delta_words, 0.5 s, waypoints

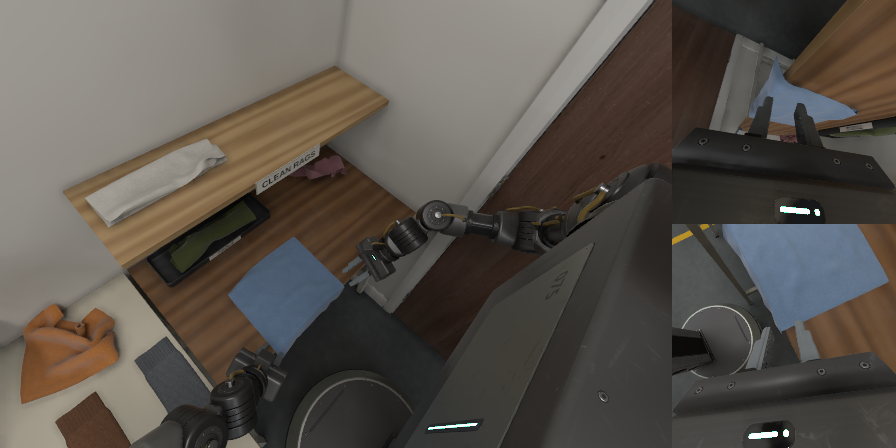R 147 809 384, -57 80 -19, -50 -15 85, 31. L -49 809 171, 21 78 59, -90 -8 42, 31. Camera 868, 11 82 56, 99 -13 0

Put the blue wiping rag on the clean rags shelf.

R left 9 up 6 away 10 tipnear 6 tipright 8 L left 7 up 7 away 11 tipnear 8 cw 2 tipright 1
